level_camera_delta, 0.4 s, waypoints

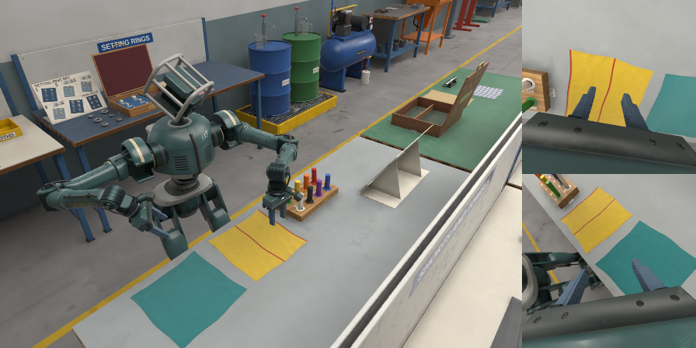R -359 815 943, 57 79 23, 27 8 -96, 79. L 37 879 1046, 0 100 0, -71 0 -71, 47. Base. Camera 1889, -2 54 84, 100 3 0

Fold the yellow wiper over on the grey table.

R546529548503527519467 L502534494500501500500 B500500500
